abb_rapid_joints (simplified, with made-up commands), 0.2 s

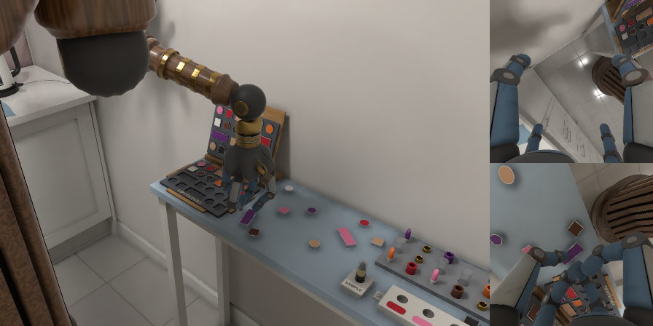R joints -53 85 120 135 116 74 -1, 435 -293 55, 0 0 -100, -7 100 0, 25, tips 0 -22 179, 34 0 132, 0 22 179, 17 0 149. L joints 54 100 -87 110 -80 90 -34, 642 258 329, 0 0 -100, 0 -100 0, 195, tips 0 110 179, 110 0 179, 0 -110 179, -110 0 179. Torso joints 416. Base. Camera -353 -693 709, 76 39 -52, 46 -89 0
T_ROB_R: MoveAbsJ [-53.5,84.7,119.8,135.4,116.1,73.6,-1.4], v10, fine, tool0;
T_ROB_R: g_MoveTo 24.7;
T_ROB_R: Set_thumb [0.0,-22.0,178.7];
T_ROB_R: Set_index [34.3,0.2,132.1];
T_ROB_R: Set_middle [0.1,22.3,178.7];
T_ROB_R: Set_ring [17.2,0.0,149.2];
T_ROB_L: MoveAbsJ [54.2,99.5,-86.9,109.9,-80.1,89.6,-34.1], v10, fine, tool0;
T_ROB_L: g_MoveTo 195.4;
T_ROB_L: Set_thumb [0.0,109.8,178.8];
T_ROB_L: Set_index [109.9,0.0,178.8];
T_ROB_L: Set_middle [0.0,-109.9,178.8];
T_ROB_L: Set_ring [-109.8,0.0,178.8];
Set_torso [416.3];
Set_base [0.0,0.0,0.0];

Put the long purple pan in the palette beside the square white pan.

T_ROB_R: MoveAbsJ [-53.3,84.2,120.3,134.8,116.7,73.3,-1.3], v40, fine, tool0;
T_ROB_R: g_MoveTo 24.2;
T_ROB_R: Set_thumb [0.0,-21.9,178.8];
T_ROB_R: Set_index [34.7,0.2,132.2];
T_ROB_R: Set_middle [0.1,22.9,177.8];
T_ROB_R: Set_ring [17.1,0.0,149.3];
Set_base [0.0,0.1,0.0];
